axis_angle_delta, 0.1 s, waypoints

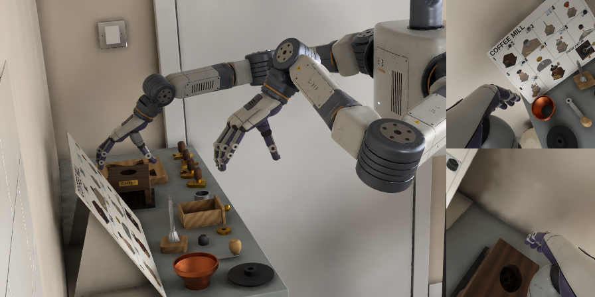R 709 -399 107, -1 0 -100, 99 -12 -1, 96, tips 15 -25 116, 21 117 117, 4 119 118, -13 118 115, -28 116 93. L 502 119 264, 0 0 -100, -100 0 0, 96, tips 15 12 123, 21 -106 124, 4 -106 125, -13 -107 122, -28 -104 102. Camera 842 1465 747, -20 -93 -31, -97 23 -6

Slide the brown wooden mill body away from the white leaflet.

right position: 0.0 0.1 -3.3; rotation: -0.47 -0.74 0.47 1.2; thumb: 0.0 -0.3 -0.2; index: 0.0 0.0 0.0; middle: 0.0 -0.1 0.1; ring: 0.0 0.0 0.0; little: 0.0 -0.1 0.1
left position: 0.0 0.0 0.0
